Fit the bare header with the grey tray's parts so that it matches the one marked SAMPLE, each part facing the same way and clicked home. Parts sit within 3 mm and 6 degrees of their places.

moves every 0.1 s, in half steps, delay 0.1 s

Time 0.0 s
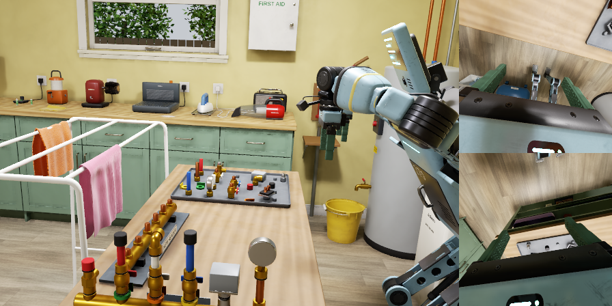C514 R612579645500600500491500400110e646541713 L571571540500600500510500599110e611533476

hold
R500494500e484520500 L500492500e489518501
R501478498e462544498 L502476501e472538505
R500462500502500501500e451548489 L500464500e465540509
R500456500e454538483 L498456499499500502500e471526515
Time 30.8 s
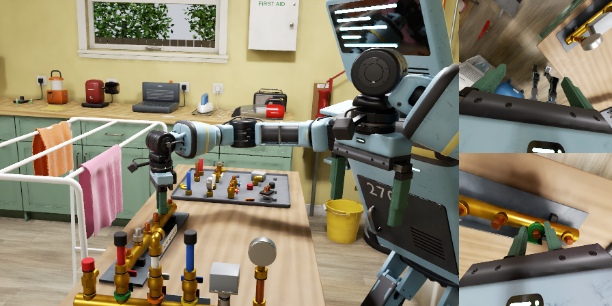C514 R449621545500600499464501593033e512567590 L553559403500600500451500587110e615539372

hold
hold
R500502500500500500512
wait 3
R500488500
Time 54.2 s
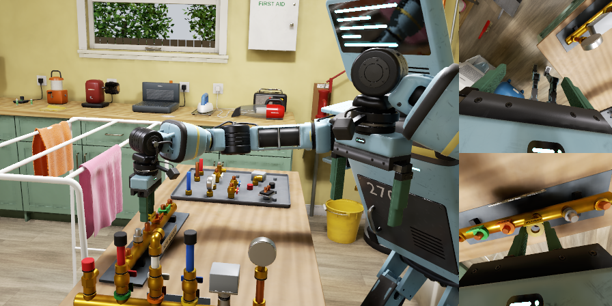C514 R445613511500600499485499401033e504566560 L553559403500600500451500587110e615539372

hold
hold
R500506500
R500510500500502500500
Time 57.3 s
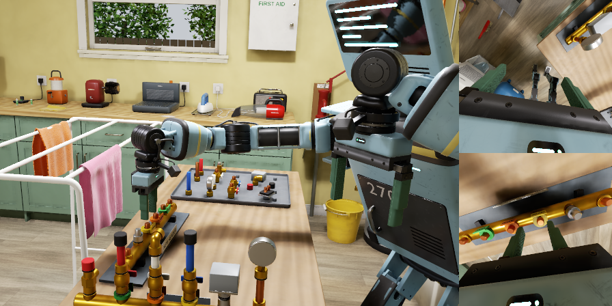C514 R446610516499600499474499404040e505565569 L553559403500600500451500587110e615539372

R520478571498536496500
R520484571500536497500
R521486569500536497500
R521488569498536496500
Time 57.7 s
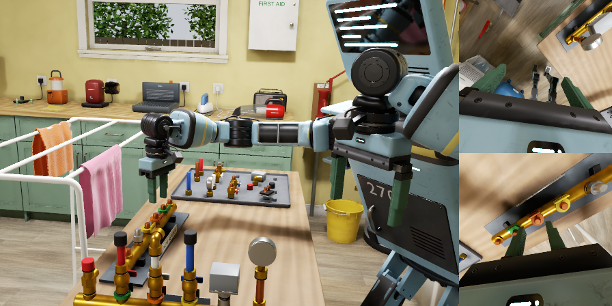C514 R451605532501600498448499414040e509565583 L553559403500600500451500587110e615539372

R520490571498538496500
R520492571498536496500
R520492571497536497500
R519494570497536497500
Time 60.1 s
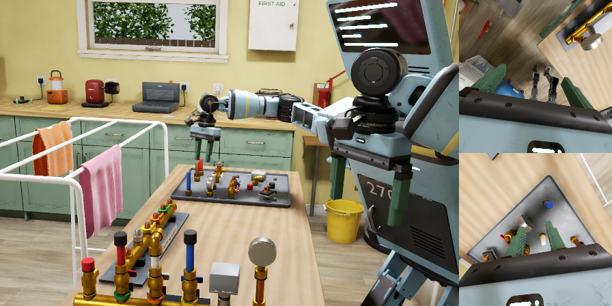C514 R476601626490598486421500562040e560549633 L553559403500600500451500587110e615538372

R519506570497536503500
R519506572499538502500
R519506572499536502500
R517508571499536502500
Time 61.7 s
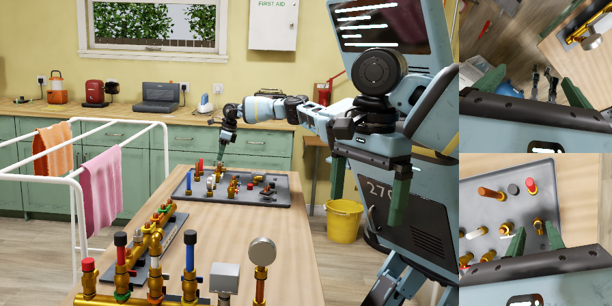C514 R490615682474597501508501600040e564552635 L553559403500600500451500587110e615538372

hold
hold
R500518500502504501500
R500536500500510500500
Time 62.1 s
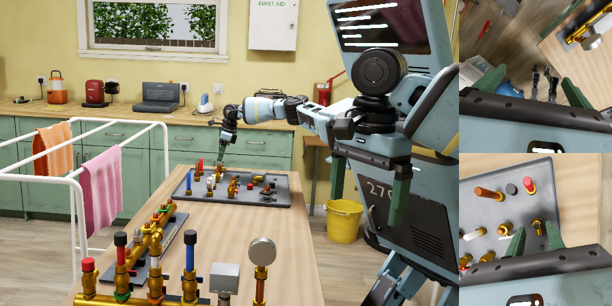C514 R490616682474597501508501600040e565552635 L553559403500600500451500587110e615538372

R498546499
R498550499
R500544500e497522497
R500534500e496520499
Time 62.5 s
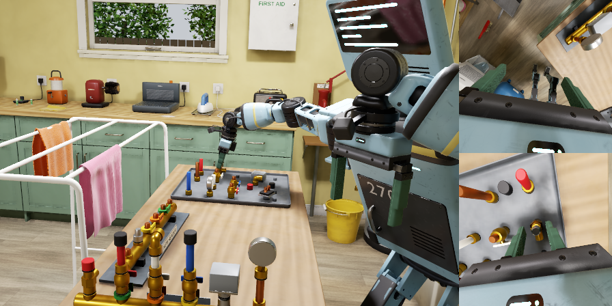C514 R490626682475597502512501599040e563555635 L553559403500600500451500587110e615539372

R500520500e497506497
R502508501
hold
hold
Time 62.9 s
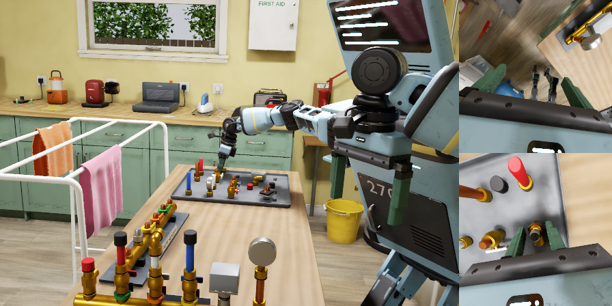C514 R490630682475597502512501599040e562556634 L553559403500600500451500587110e616538372

R498500499500500500474
R500500500
hold
hold
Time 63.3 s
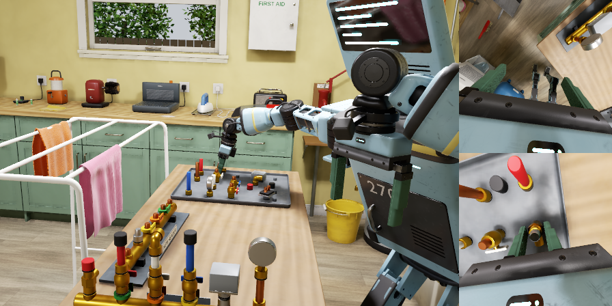C514 R490630682475597502513501599025e562556634 L553559403500600500451500587110e616538372

R498498499
R498488499
R500476500
R501462498
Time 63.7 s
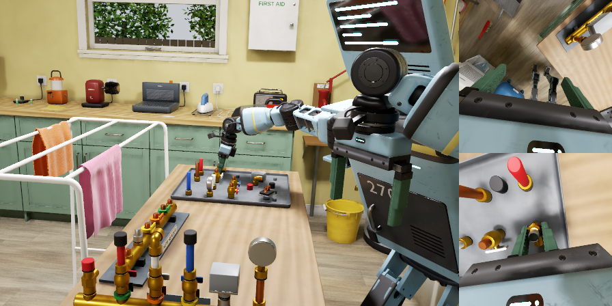C514 R490629682475597502512501599025e562555635 L553559403500600500451500587110e615538372

R501454498
R500460500
R500470500
R499484502
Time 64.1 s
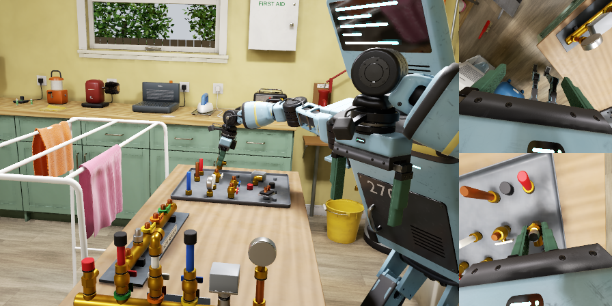C514 R490620682475597502512501599025e565552635 L553559403500600500451500587110e616538372

hold
hold
hold
R498482490
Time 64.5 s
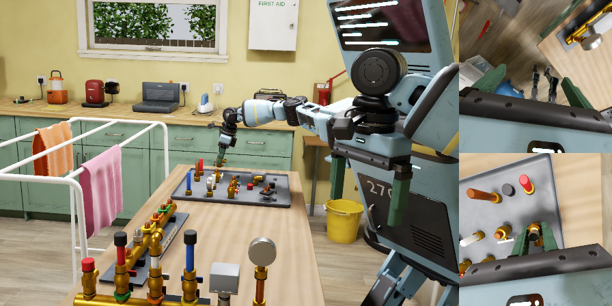C514 R490619682475597502512501599025e564552635 L553559403500600500451500587110e615538372

R494464476
R487460454
R479464431
R472470414e518482500
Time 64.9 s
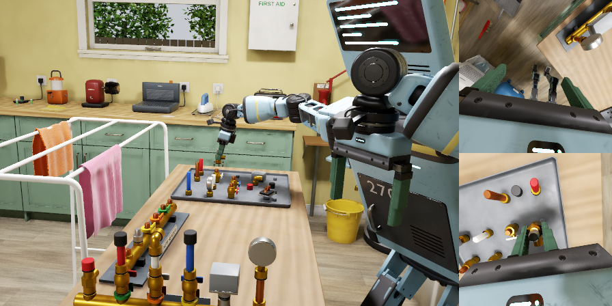C514 R488612675475597503512501599025e569547636 L553559403500600500451500587110e615538372

R471476408500502500500e514488499
R470482404
R470486404
R470492404499500502500
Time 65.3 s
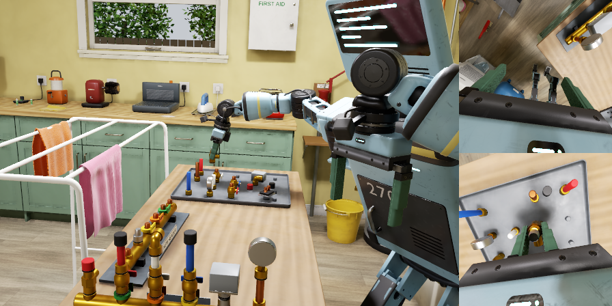C514 R481607654475597503513500599025e570544635 L553559403500600500451500587110e615539372

R470494404
R470496404
R470496404e470514495
R468498403
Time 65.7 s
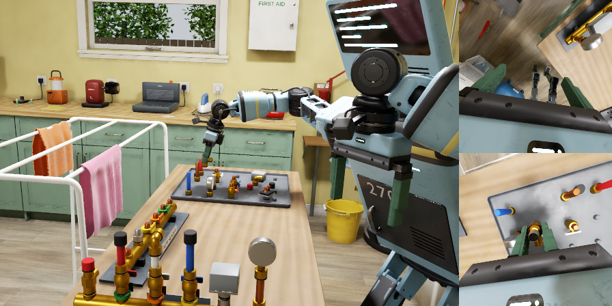C514 R475606633475597503514501599025e565545634 L553559403500600500451500587110e615539372

R468498403
R471500403500502500500
R471500403
R470502404
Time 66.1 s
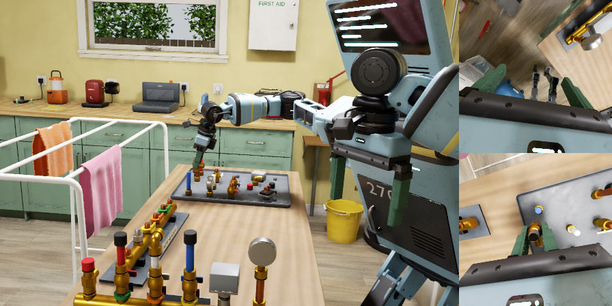C514 R468606611474597503515501599025e555549631 L553559403500600500451500587110e615539372

R470504404
R470504404
R471504403
R471506403
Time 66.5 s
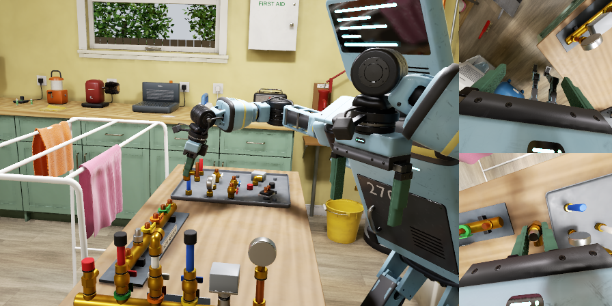C514 R461607590475597503515501599025e542556625 L553559403500600500451500587110e615539372

R470508404
R472508411500502500500
R475508422
R482508442
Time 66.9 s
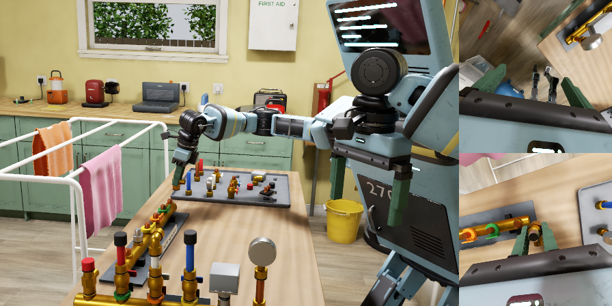C514 R455609570475597503515501599025e529565614 L553559403500600500451500587110e615539372

R488508460e477508475
R494506479
hold
hold
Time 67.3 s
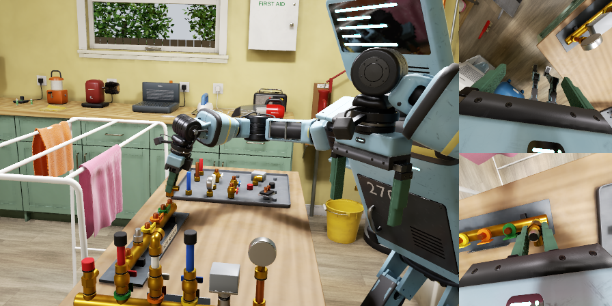C514 R453611562475597503516501599025e525566610 L553559403500600500451500587110e615538372

hold
R500502500
R502508501500500497500
R502512501
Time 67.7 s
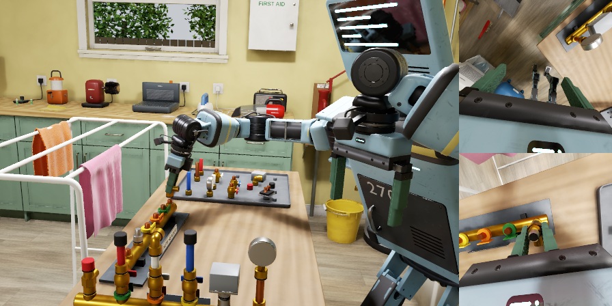C514 R453611563475597503515501599025e525566610 L553559403500600500451500587110e615538372

R500514500
R500516500
R500518500
R502522501
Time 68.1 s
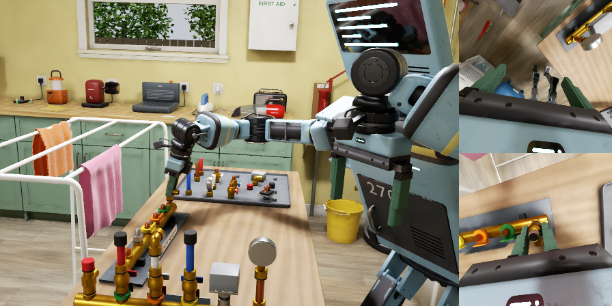C514 R453614563476597503516501599025e526567610 L553559403500600500451500587110e615538372

R502528501
R502528501
R502530501
hold
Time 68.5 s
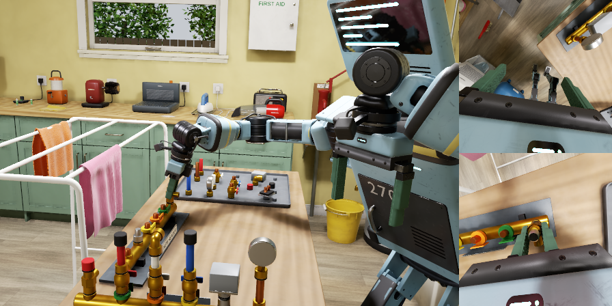C514 R453617563475597503516501599025e526567610 L554559403500600500451499587110e615538372

R502520501
R502512501
R502502501
R502496501
R500492500
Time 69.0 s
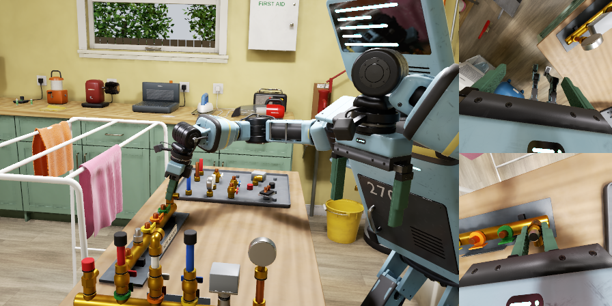C514 R453617563475597503516501599025e526567610 L553559403500600500451500587110e615539372

hold
hold
R502498501
hold
hold
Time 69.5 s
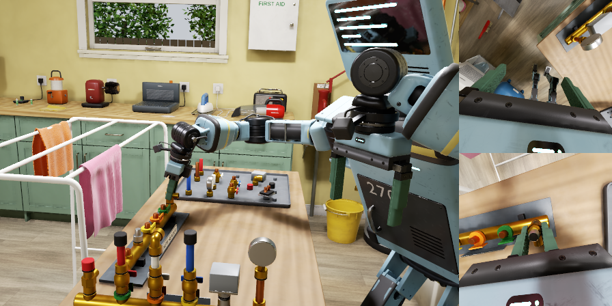C514 R453617563476597503515501599025e526567610 L553559403500600500451500587110e615538372

hold
R500498500
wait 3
R500500500500500500512
hold
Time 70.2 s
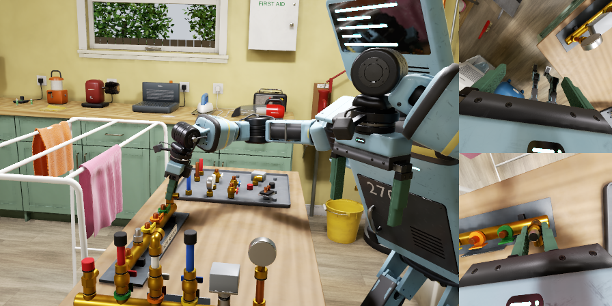C514 R453616563476597503516501599033e526567610 L553559403500600500451500587110e615538372

hold
hold
R500496500
R502474501
R503450500
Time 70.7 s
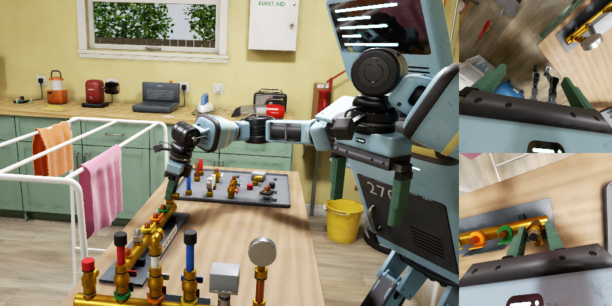C514 R453615563476597503515501599037e526567610 L553559403500600500451500587110e615538372

R502434501
R501432508501502498500
R503448532501506498500
R508468560500512500494
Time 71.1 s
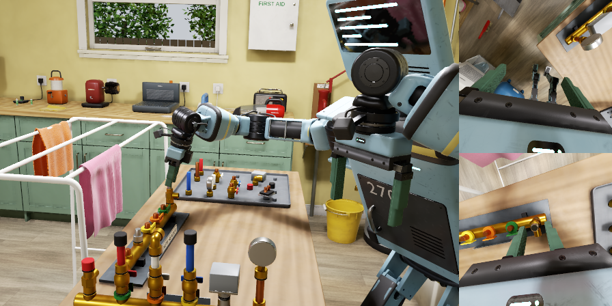C514 R453602564476597503516500599037e526564611 L553559403500600500451500587110e615538372

R511484584500516500500
R513494600500520500500
R514500605502520501500
R515504604502520501500
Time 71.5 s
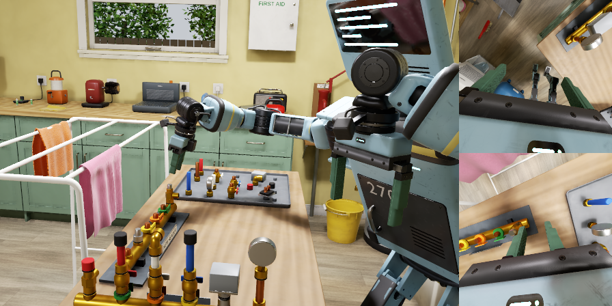C514 R456598584477597507529500596031e535559620 L553559403500600500451500587110e615538372

R514508603500520500500
R515510604500522500500
R515512604500522500500
R514512603500520500500
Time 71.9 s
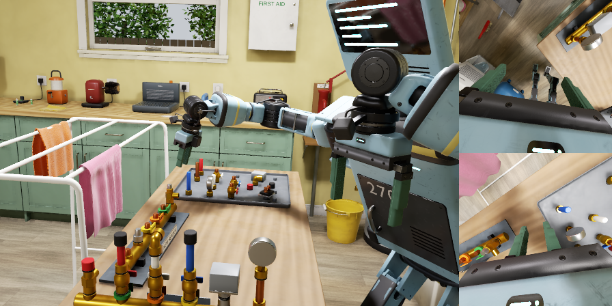C514 R459600607478597511544500590031e545553627 L553559403500600500451500587110e615538372

R514512603500520500500
R514512603502520501500e528490514
R515516604502520501500
R514516603500520500500
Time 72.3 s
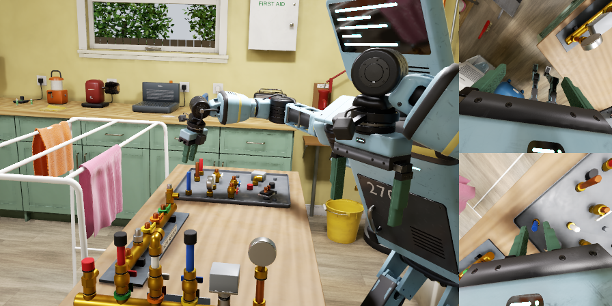C514 R462603629479597514557501582031e551551629 L553559403500600500451500587110e615538372

R515518601500520500500
R515518598502520501500
R514518593502518501500
R511518581502516501500
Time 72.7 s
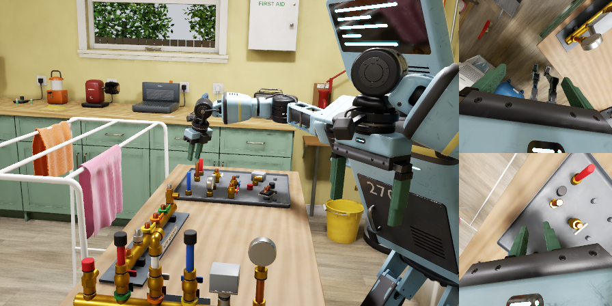C514 R465607652481597517569501572031e551550630 L553559403500600500451500587110e615538372

R508516560500512500500
R505514539500508500500
R503508521
hold
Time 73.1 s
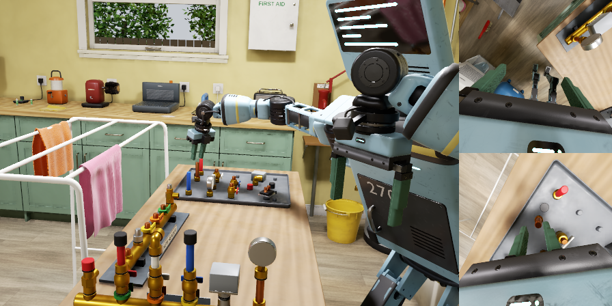C514 R467611664483597518575501566031e549552629 L553559403500600500451500587110e615538372

hold
hold
R498522499500502500500
R498546499
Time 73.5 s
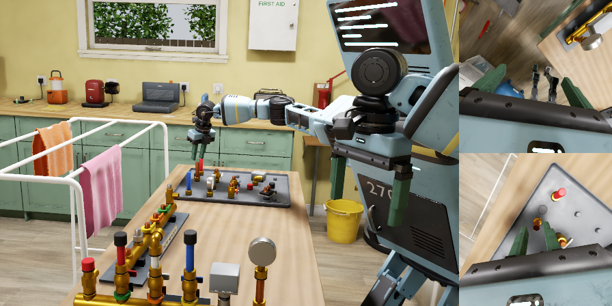C514 R467611664482597518575501566031e549552629 L553559403500600500451500587110e615538372

R500562497
R502566501
R502558501
R500544500
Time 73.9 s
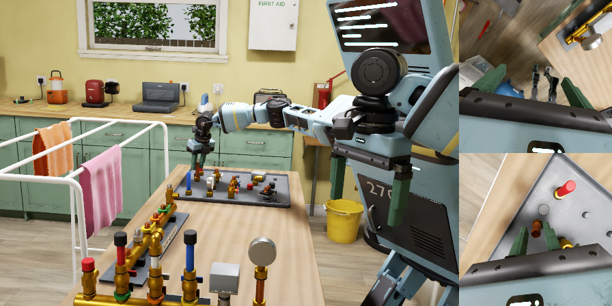C514 R467625664483597518576501565031e546555627 L553559403500600500451500587110e615538372

R500524500
R500510500
hold
hold
